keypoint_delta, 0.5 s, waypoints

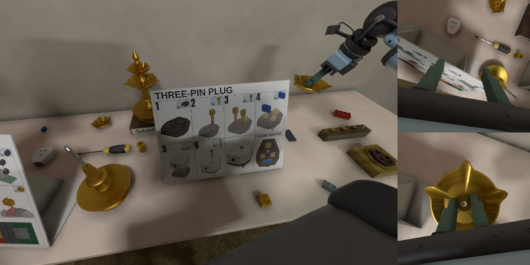R 405 265 512, -27 91 30, 74 -1 68, 23. L -493 153 221, -8 95 30, 96 0 28, 64. Base. Head -20 46. Camera 485, 0 72 70, 100 0 0

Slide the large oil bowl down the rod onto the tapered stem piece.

R496471476508498507471499479 L500500500 B500500500
